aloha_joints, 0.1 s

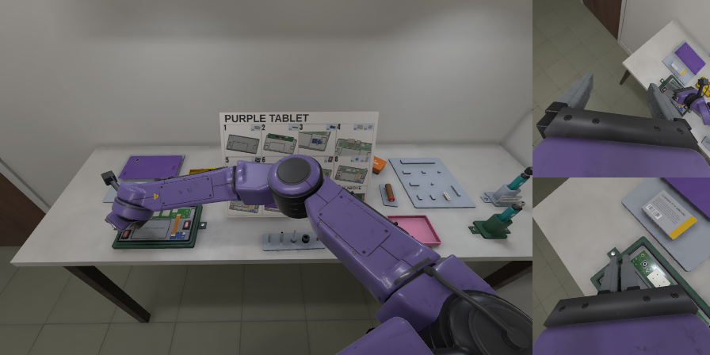R joints 88 -2 75 63 55 50 31, 637 146 44, 53 37 -77, 57 -82 0, 8. L joints 153 88 66 121 45 116 5, 460 410 352, 62 16 -77, 24 -97 0, 94. Torso joints 684. Base. Head -26 46. Camera 123 -35 602, 63 -30 -72, -43 -90 0
[2.669, 1.529, 1.151, 2.109, 0.777, 2.022, 0.087, 1.00, 1.540, -0.026, 1.309, 1.098, 0.959, 0.875, 0.534, 0.09, 0.684, 0.000, 0.000, 0.000, -0.449, 0.799]

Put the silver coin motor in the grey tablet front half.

[2.669, 1.529, 1.151, 2.109, 0.778, 2.021, 0.087, 1.00, 1.537, -0.025, 1.307, 1.099, 0.955, 0.872, 0.538, 0.06, 0.684, 0.000, 0.000, 0.000, -0.448, 0.799]
